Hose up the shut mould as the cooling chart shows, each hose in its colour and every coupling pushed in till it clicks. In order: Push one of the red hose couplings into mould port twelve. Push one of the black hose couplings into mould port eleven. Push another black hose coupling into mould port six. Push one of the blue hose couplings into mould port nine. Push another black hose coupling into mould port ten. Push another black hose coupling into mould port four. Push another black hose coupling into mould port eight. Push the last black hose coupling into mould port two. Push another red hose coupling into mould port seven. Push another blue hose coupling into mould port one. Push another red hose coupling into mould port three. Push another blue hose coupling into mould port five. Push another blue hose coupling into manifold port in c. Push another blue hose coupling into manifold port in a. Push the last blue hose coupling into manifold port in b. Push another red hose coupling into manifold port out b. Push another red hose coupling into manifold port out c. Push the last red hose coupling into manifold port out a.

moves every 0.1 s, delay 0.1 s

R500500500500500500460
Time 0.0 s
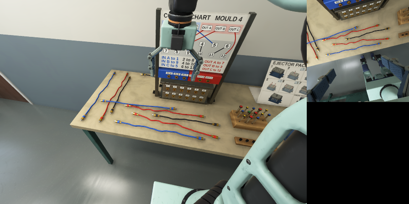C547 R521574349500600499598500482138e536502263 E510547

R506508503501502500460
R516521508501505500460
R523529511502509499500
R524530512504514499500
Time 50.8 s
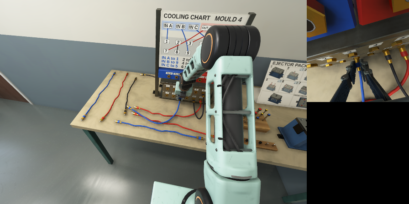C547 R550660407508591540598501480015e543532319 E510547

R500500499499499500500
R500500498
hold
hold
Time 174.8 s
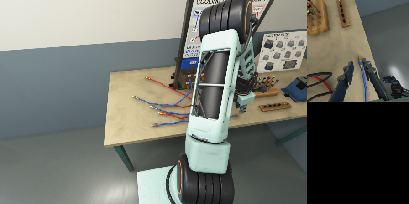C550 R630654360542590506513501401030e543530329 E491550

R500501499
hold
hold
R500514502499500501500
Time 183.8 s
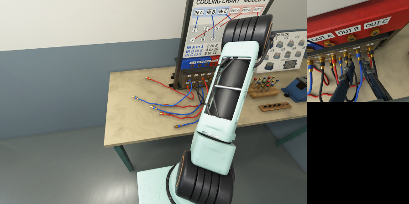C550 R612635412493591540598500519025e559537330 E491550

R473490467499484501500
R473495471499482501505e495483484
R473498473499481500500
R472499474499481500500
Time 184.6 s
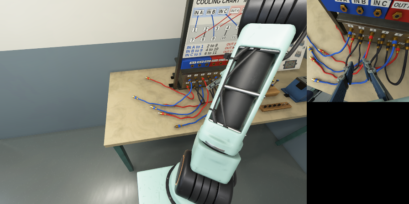C550 R588631386474591532576499565030e554519313 E491550

R473504474499481501500
R474506474499481501500
R474507474499482500500
R473508474500482500500
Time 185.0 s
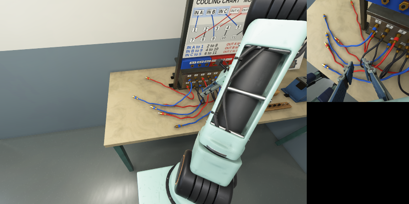C550 R576633375466591523555499583030e553515308 E491550

R473509474500481501500
R475510475499482501500
R474512475499482500500
R474513475500481500500e493499501
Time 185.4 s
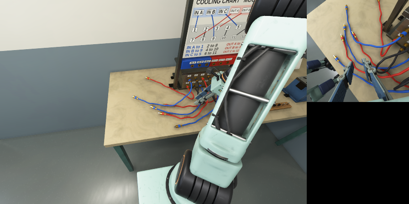C550 R565637364460591513531500595030e552513305 E491550

R474513475500481501500
R475513476499482501500
R475514475499482500500
R475516475500482500500
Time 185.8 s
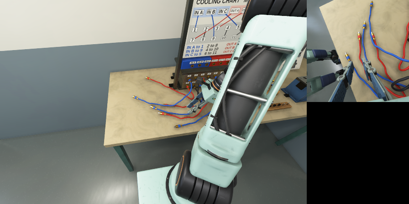C550 R553643353458591501503500600030e549513306 E491550

R474519475500483500500
R479523479499487500500
R485526486499492500500
R493520493500497500500
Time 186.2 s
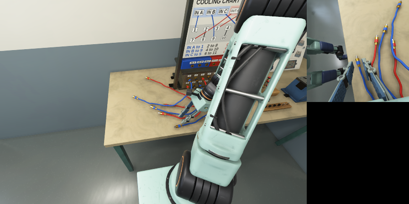C550 R543652343459591492480500598030e548514308 E491550

R498509497
hold
hold
hold
R500514501
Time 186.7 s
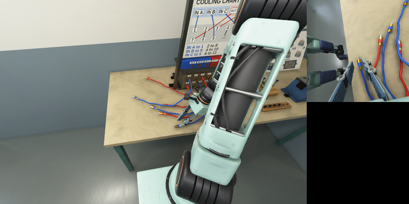C550 R542656342459591491479500598030e549516311 E491550

R501526502
R501527502
R501520500
R500510499
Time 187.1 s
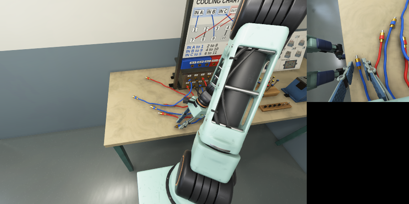C550 R542664342458590491479500598030e553521316 E491550

hold
hold
R500500500500500499470
hold
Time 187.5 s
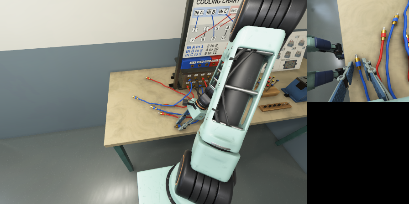C550 R542667342459591491479500598030e554523318 E491550

R500501500
hold
hold
hold
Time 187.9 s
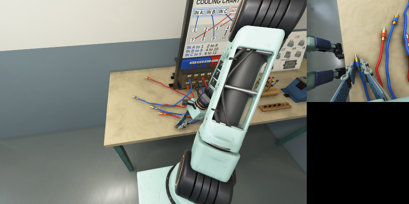C550 R542667342459591491479500598016e554523318 E491550

hold
hold
hold
hold
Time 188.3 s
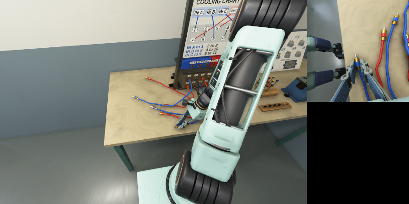C550 R542667342459591491479500598015e554523318 E491550

R501484501500501500500
R503468504500502500500
R508461509500507500500
R514463516500513501500e490484480
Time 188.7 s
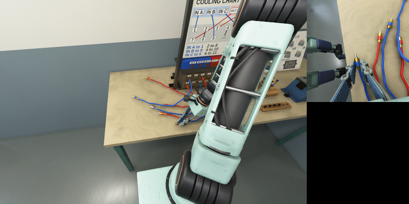C550 R543658344459591493482500598015e551518314 E491550

R517469520500516501500
R517476521500517500500
R518480521500518500500
R518482521500519500500
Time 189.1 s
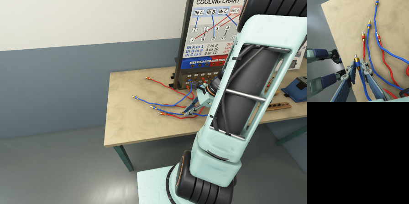C550 R551645352459591503506500600015e548513306 E491550

R519482523500519500500
R519483523500518500500
R519483523500518500500
R519484522500519500500
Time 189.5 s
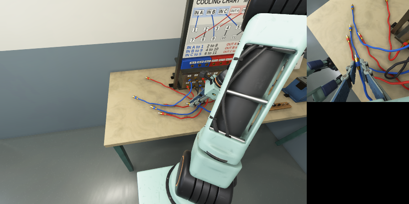C550 R559638362461591514534500594015e548511304 E491550

R519483522500519500500
R519483523501518500500
R519483523501518500500
R520483522500519500500
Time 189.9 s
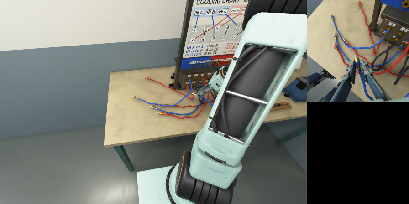C550 R567630372466591524559500581015e548511302 E491550

R520483522500519499500
R519483523500518499500
R519483523500518500500
R520484522500518500500
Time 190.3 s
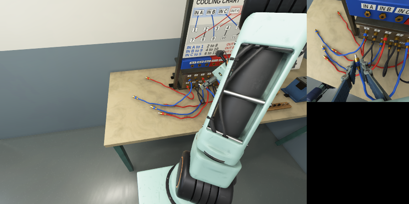C550 R576623382475591532579500561015e546510303 E491550

R520485522501518500500
R518485523501518500500
R518486525500519500500
R517488528500518499500
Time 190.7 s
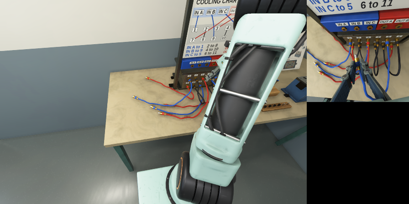C550 R585616392484591538593501537015e545511305 E491550

R516494534500516499500
R512500537500512500500
R507507533501507500500
R500510523e498513518
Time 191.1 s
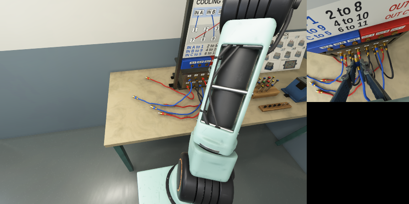C550 R591614406493592539599501517015e544517313 E491550

R498506512e497507510
R499502503e499502502
R500500499500500500500e500500499
hold
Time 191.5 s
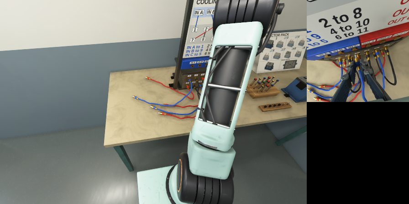C550 R590617411494591541599500516015e544520318 E491550

hold
hold
hold
R500499504500501500500
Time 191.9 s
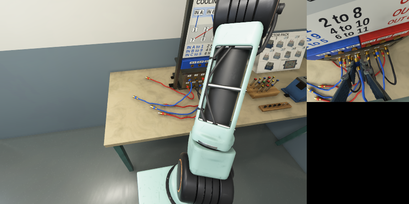C550 R590617411493591540599500516015e544520318 E491550

R499499508500503500500
R499499510
R498500510
R498500511501500500500
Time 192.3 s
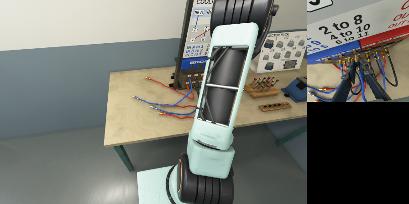C550 R590616414495591540599500513015e544521320 E491550

R498499512502500499500
R497499513
R496499517503500500500
R496499519504500500500
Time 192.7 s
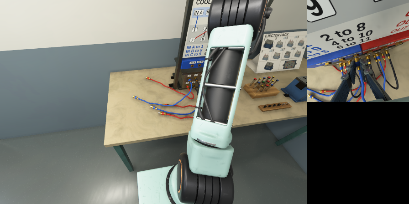C550 R589616418495591540599499513015e543523323 E491550

R495499521505500500500
R495499522
R496498520
R495498520505500499500
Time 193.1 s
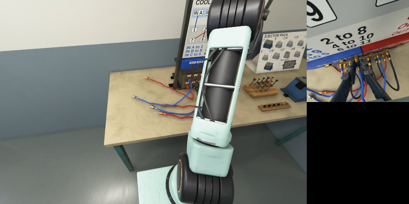C550 R589616420495591540599500513015e543525325 E491550

R496499519
R497499513504500500500
R499499507502501501500
R500500502501501501500
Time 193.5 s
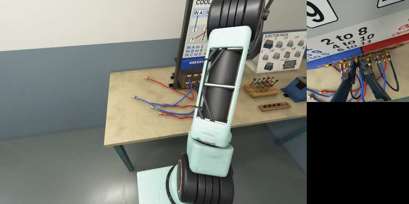C550 R589616419495591540599499514015e544525324 E491550

R501500498500501500500
R501500497
hold
hold
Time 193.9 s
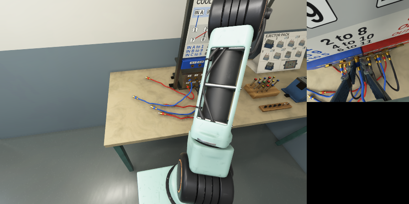C550 R589616418495591540599500513015e544524322 E491550

R500499499500500500500
hold
hold
hold
R500500500
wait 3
R500500499500500500510
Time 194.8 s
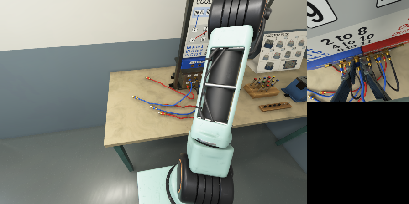C550 R589616418495591540599500513015e544524323 E491550

hold
hold
hold
R500497498
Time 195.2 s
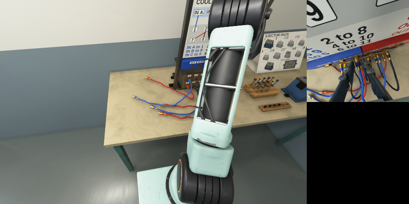C550 R589616418495591540599500513025e544524323 E491550

R499487486
R493479476
R475486475500498500500
R456500481499495500500
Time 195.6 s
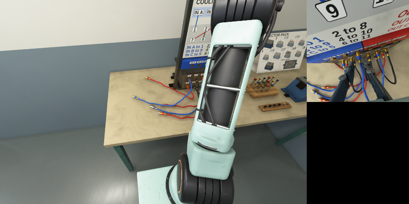C550 R587610411495591541599499513025e542519317 E491550

R447511488499491500500
R448516492499488500505
R448518494500486501500
R447519496500486501500
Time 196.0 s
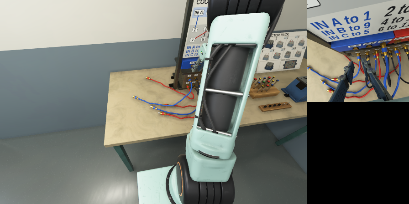C550 R564615406489591539596500528030e535513309 E491550

R448519495500487500500
R447519495500486500500e488501501
R448518496500486501500
R448518496500486501500
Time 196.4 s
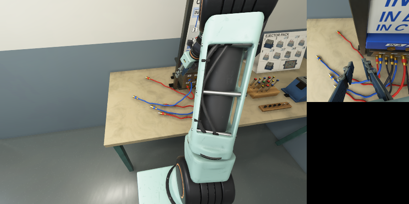C550 R541624404481591536588500547030e531512308 E491550

R449518495500487500500
R447519494500487500500
R448519495500487500500
R449519495500486501500
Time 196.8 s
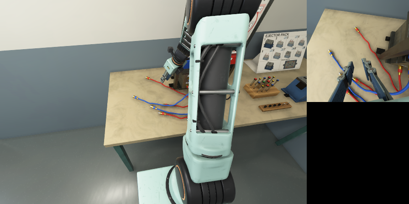C550 R518632402474591532577500564030e527514311 E491550

R448518495500486501500
R448518496500487501500
R447519495500486500500e483511513
R449520495501487500500e483513514
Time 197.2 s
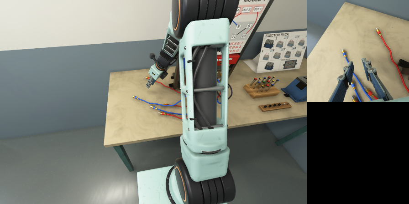C550 R495640400467591525562500579030e523517316 E491550

R451522495501489501500e484515515
R457524497500491501500
R470526498500494500500
R484524499
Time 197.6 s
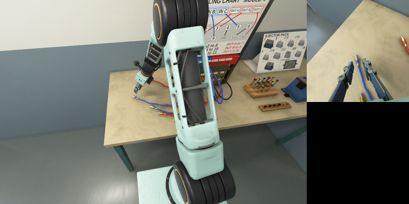C550 R476650399464591520548500587030e515524322 E491550

R494514499
R499504500500500501500
R500500499
hold
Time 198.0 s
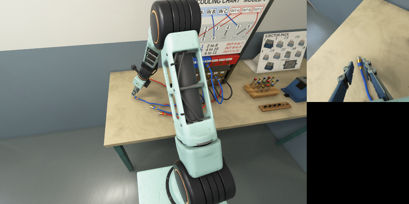C550 R473656398463591520547500588030e513528326 E491550

hold
hold
R501500500
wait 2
R501502500
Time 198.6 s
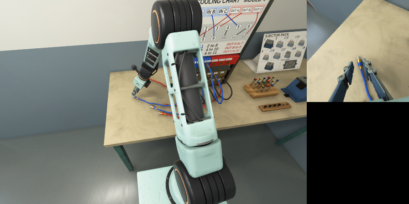C550 R473656398463591520547500588030e514528326 E491550

R501513500
R501525500500500499500
R501528501
R500521500
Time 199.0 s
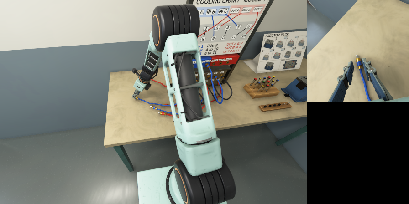C550 R473663398464591519547500588030e514531329 E491550

R501510500
hold
hold
R500500500500500500470
hold
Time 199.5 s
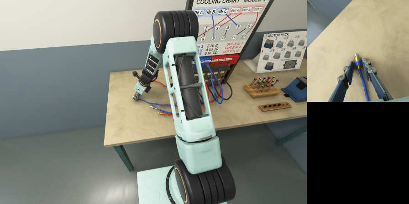C550 R474667398464591520547500588030e515534332 E491550

hold
hold
hold
hold
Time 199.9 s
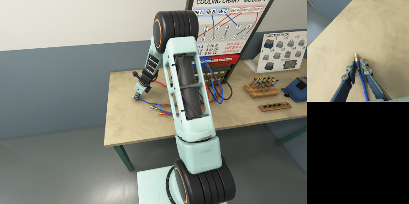C550 R474667398464591520547500588015e515534332 E491550

hold
hold
R501483500
R505466500500501500500
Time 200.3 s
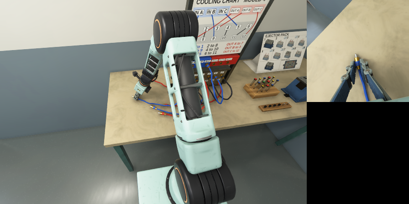C550 R474667398464591520547500588015e515535332 E491550

R518458499500504500500
R531461499499508500500
R541466500499512500500
R546471499499514500500e509479477
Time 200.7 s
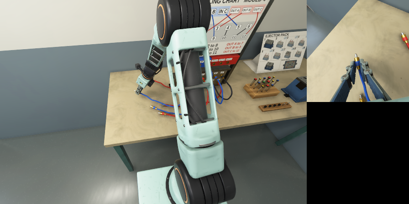C550 R481651398465591522553500585015e517524322 E491550

R549475499500515500500
R550477499500515500500
R550478499499514499500
R550478499499514499500
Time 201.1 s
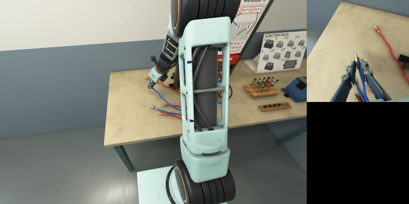C550 R502639398470591530571500571015e523515313 E491550

R550478499500515499500
R550478499500515500500
R550477499500515500500
R550478499500515500500
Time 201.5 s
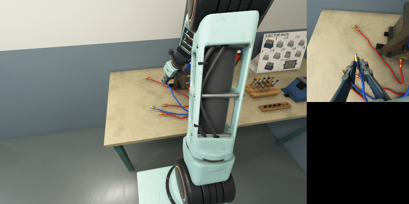C550 R524629397478591535584500553015e527510305 E491550

R550478499499515500500
R551477500499515499500
R551479501500514499500
R550480504500514500500e503500500
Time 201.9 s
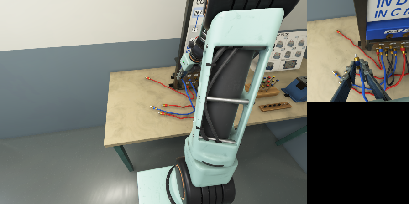C550 R546619396486591538594500533015e530508300 E491550

R545488512500511500500
R536497521500507499500
R521506524500504499500
R505510521
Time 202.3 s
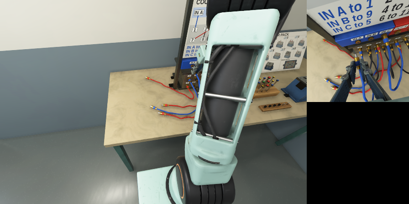C550 R566614401493591540599500517015e533510305 E491550

R498507512
hold
hold
R500500500
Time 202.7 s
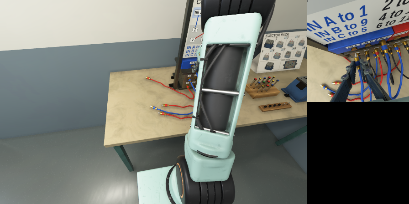C550 R567617407494591540599500516015e533513310 E491550

hold
hold
R499499503
R498498507
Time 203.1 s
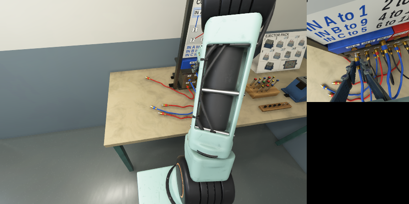C550 R567617407493591540599500516015e533513310 E491550

R498499510
R499500510
R499500510502500500500
R498499511
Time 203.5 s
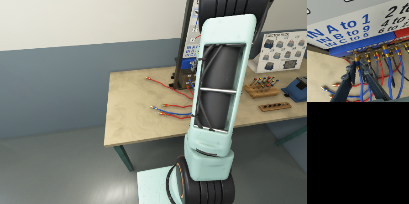C550 R566616411493591540599500516015e533515312 E491550

R498499514503500500500
R497498518504500499500
R497498519
R497498522505500500500
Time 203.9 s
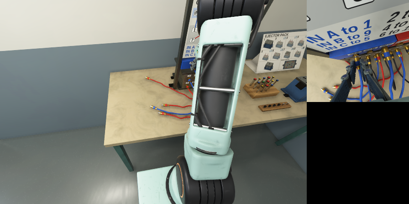C550 R566616414494591541599500516015e533516315 E491550

R497498523506500500500
R497498521
R497498520
R497498519
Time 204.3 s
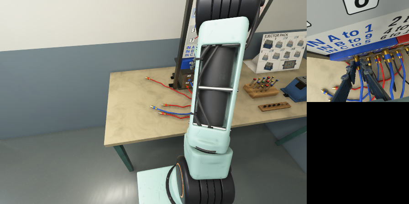C550 R566616416494591541599499516015e533517317 E491550

R498499513504500500500
R499499506502500500500
R500500501501500500500
R500500497500500501500
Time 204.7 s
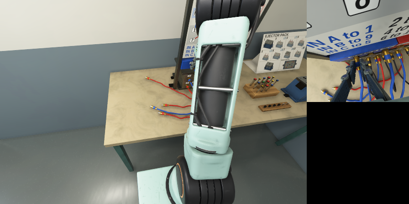C550 R566616415494591541599499516015e533517316 E491550

R500500496
hold
R500500497499500500500
hold
hold
